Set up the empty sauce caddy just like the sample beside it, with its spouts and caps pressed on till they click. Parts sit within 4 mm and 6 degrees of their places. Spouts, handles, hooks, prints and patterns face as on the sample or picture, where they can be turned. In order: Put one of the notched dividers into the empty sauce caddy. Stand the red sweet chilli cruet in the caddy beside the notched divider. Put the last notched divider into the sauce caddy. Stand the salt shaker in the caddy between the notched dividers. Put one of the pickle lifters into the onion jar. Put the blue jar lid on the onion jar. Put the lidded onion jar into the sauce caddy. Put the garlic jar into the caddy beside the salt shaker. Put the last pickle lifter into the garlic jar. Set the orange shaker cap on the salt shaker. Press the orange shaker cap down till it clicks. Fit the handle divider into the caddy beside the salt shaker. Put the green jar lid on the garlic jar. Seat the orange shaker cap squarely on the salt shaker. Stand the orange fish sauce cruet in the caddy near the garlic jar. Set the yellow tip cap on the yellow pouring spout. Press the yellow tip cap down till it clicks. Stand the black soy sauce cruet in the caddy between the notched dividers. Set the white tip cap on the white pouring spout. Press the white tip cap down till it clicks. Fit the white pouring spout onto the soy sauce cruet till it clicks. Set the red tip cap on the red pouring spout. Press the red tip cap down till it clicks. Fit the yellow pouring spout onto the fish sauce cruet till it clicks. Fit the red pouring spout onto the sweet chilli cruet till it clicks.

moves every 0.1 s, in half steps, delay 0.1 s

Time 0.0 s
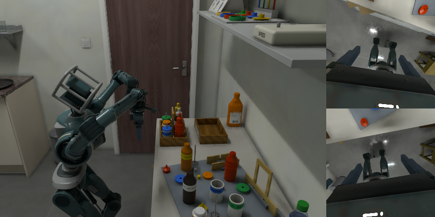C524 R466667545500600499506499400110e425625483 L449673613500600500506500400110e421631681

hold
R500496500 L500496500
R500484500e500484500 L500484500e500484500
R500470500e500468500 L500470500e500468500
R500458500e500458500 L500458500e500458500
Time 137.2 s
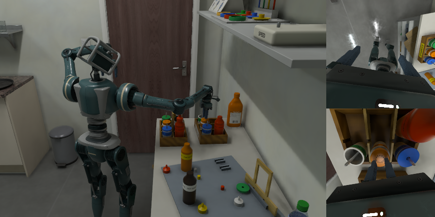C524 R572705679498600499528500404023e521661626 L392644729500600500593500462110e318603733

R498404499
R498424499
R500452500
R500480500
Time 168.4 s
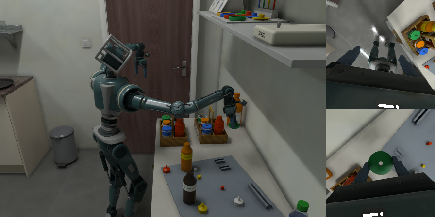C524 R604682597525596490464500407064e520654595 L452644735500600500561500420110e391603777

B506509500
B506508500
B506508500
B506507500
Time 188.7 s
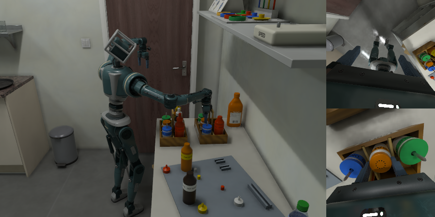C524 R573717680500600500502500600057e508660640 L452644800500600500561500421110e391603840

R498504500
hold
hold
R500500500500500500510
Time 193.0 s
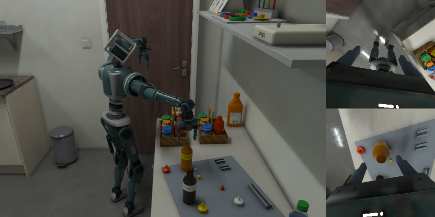C524 R531693570500600500597500524085e471633616 L452644800500600500561500421110e391603840

R502502500500526500500
R502504500500534500500
R502504500500538500500e506494503
R502504500500538500500
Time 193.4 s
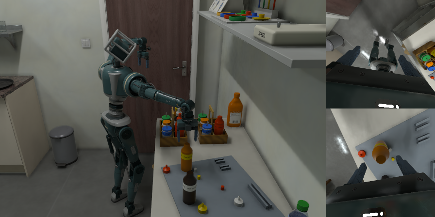C524 R532694570500600500600500499085e472633616 L452644800500600500561500421110e391603840

R502504500500538500500
R502504500500538500500
R500504500500538502500
R500504500500536502500
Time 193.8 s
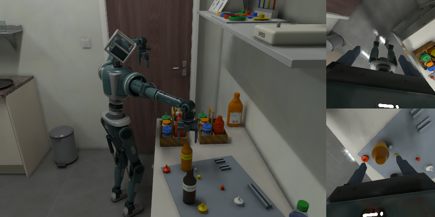C524 R532695570500600500597500474085e472633617 L452644800500600500561500421110e391603840

R500504500500530500500
R500506498500520500500
R500514498500510500500
R502524500
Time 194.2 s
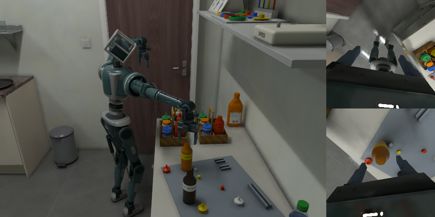C524 R532697570499600499590500456085e473633617 L452644800500600500561500421110e391603840

R500534500
R500542500
R500548500
R502550502
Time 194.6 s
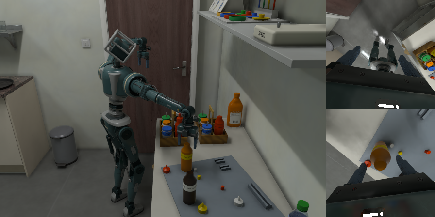C524 R532704570499600499590500456085e473636616 L452644800500600500561500421110e391603840

R500544500
R500532500e508508501
R500520500e506502503
R500512500
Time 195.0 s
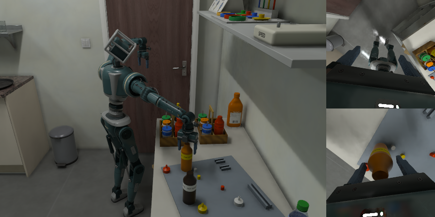C524 R532713570499600499590500456085e475639616 L452644800500600500561500421110e391603841

hold
hold
R498500500500500500478
hold
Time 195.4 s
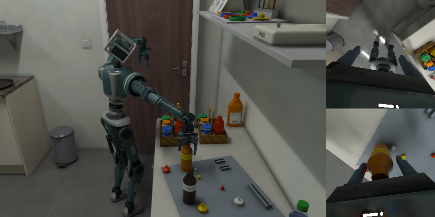C524 R532713570499600499590500456085e475639616 L452644800500600500561500421110e391603840

R500500500
hold
R502498500
R502486500
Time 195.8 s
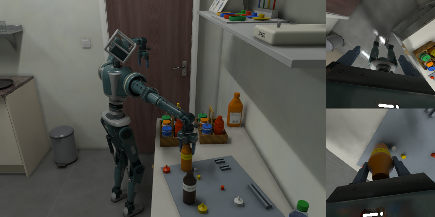C524 R532713570499600499590500456066e475639616 L452644800500600500561500421110e391603840

R500466500500500500497
R498434498500500500497
R496410500500500500497
R498420502
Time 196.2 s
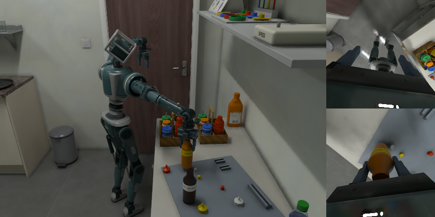C524 R532702570499600500590501456066e474635617 L452644800500600500561500421110e391603840

R500444502
R502472502
hold
hold
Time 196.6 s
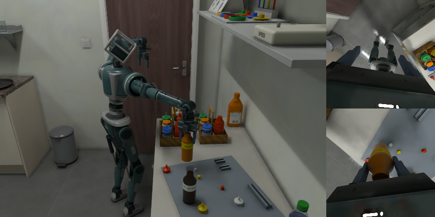C524 R532696570499600500590501456066e473633617 L452644800500600500561500421110e391603840

hold
hold
R498494500
R496494500
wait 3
B498498504
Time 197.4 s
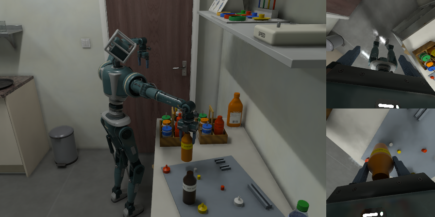C524 R532696570499600500590501456066e473633617 L452644800500600500561500421110e391603840

B492492515
B484483531
B476475545
B472470554
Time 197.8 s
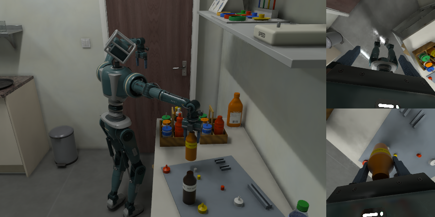C524 R544695573499600500593501463066e481633614 L445644795500600500567500426110e381603830

B471468557
B473470554
B478475544
B484483531
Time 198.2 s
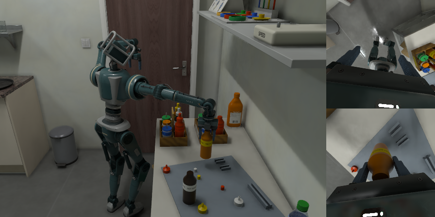C524 R565696579499600500598501479066e497633611 L433644783500600500578500437110e364603808

B493493515
hold
hold
hold
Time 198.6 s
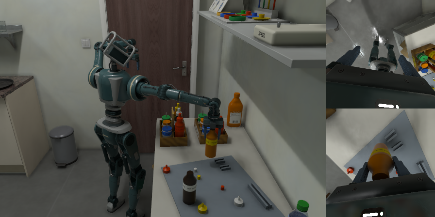C524 R569695581499600499598501481066e500633610 L431644781500600500580500440110e361603804

hold
hold
hold
hold
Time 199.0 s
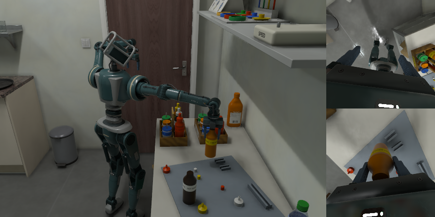C524 R569696581499600499598501481066e499633611 L431644781500600500580500439110e361603805

B498499502
B489493509
B477484520
B466476529
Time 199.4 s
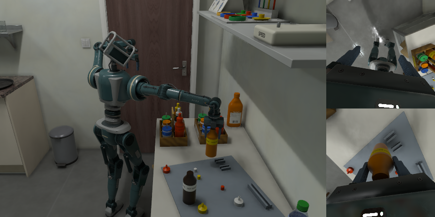C524 R570695581499600499599501483066e500633610 L430645780500600499581500441110e360603802

B461472532
B463474531
B471480524
B484489513
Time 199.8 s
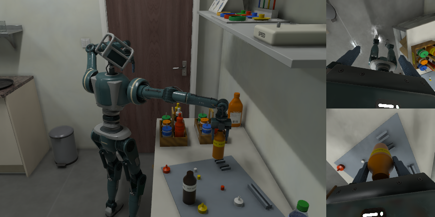C524 R581696576499600500600501493066e509633598 L421644759500600500586500449110e349603775

hold
hold
hold
hold
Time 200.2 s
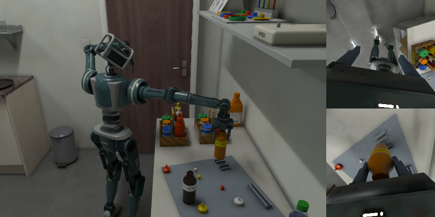C524 R582695577499600499600501493066e509633597 L421644759500600500586500450110e348603773

hold
hold
hold
hold
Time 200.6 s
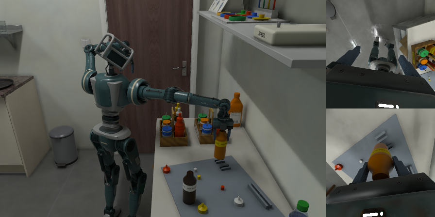C524 R582696576499600499600501493066e509633597 L421644759500600500586500450110e349603773

hold
B499500502
B493497512
B482492528
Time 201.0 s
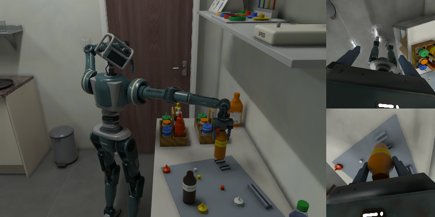C524 R583695578499600499600501494066e510633598 L420644758500600500587500451110e347603772

B472487546
B465484557
B463482561
B465483557
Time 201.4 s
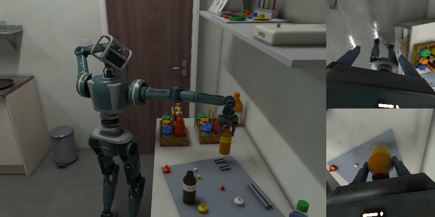C524 R594695592499600499599501510066e520633600 L405644744500600500594500465110e331603746

B472487546
B483492529
hold
hold
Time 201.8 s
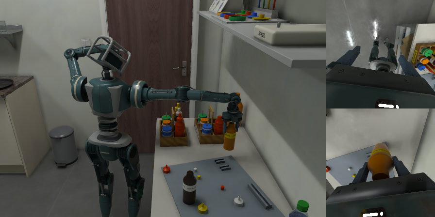C524 R601696601499600499598501520066e525633602 L398644734500600500597500474110e324603730

hold
hold
hold
hold
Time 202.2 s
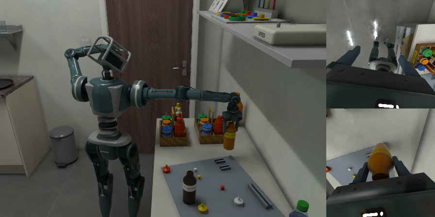C524 R600696601499600499598501519066e525633602 L398644735500600500596500474110e324603731

hold
hold
hold
R497480500
R499460501
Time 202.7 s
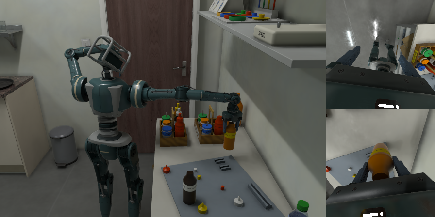C524 R600695601499600499598501519066e525632602 L398644735500600500596500474110e324603730

R497430500
R499408501
R499392501
R499386501
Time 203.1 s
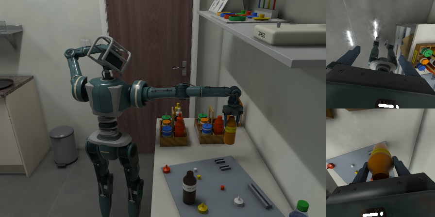C524 R600680601499600499598501519066e525627605 L398644735500600500596500474110e324603730

R499388501
R500398503500498497500
R500424506
R499452504e520502552
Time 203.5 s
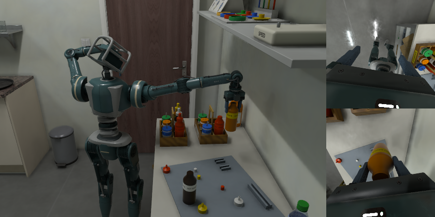C524 R600661601499600499598501519066e528623614 L398644735500600500596500474110e324603730

R497478500e511506529
Re502502513
R497494500
hold
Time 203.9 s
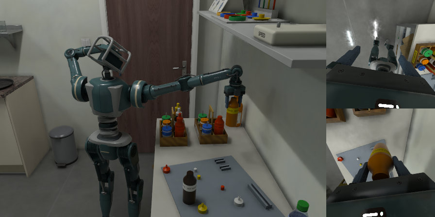C524 R600655600499600499598501519066e532623621 L398644735500600500596500474110e324603731

hold
hold
hold
B504502503
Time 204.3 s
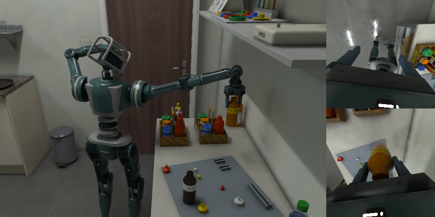C524 R600655601500600499598501519066e532623621 L398644735500600500596500474110e324603730

B514508511
B528516522
B539523531
B543525534
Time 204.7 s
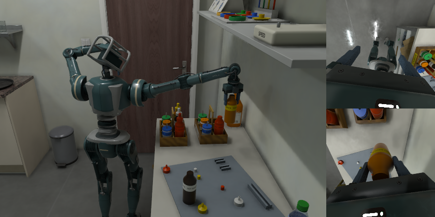C524 R600655623500600499597501525066e530623640 L390644746500600500598500479110e317603737

B538523531
B528517523
B513508511
hold
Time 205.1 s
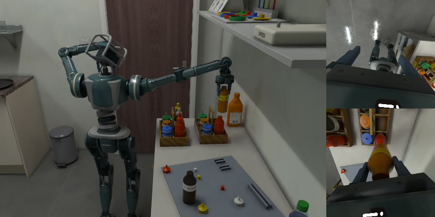C524 R596655653500600498595501532066e526623663 L378645760500600499599500486110e306603745

hold
hold
hold
hold
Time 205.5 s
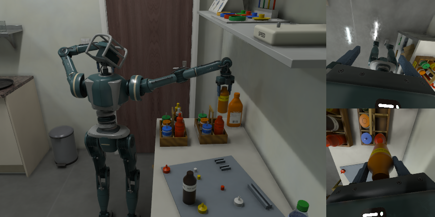C524 R597655650500600499595501531066e526623662 L380644758500600500599500486110e307603744

hold
hold
hold
hold
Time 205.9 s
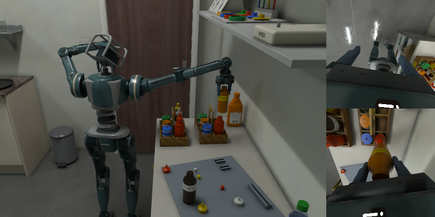C524 R597655650500600499595501531066e526623662 L379644758500600500599500486110e307603745

R498486510e501500514
R496480521500502500500e502494519
R496482537500508500500e491490489
R495488551500512500500e485486466
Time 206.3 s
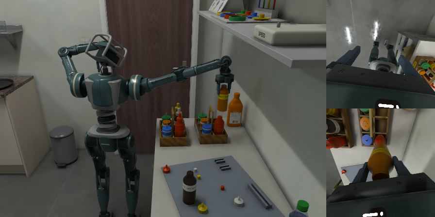C524 R597653655500600499596501529066e526622663 L379644759500600500599500486110e307603745

R494492562500516500500e486486473
R491498580500524500500e492486491
R491500600503530500500e496490511
R492500607503532500500e500494528
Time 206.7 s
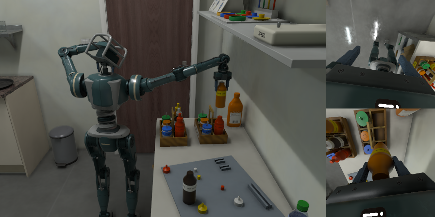C524 R596654672500600499599500513066e524619660 L379644759500600500599500486110e307603745

R494502606502534499500e503492539
R492508604500534500500e503496544
R492516597500530500500e504498543
R495532582503522500500e504506530
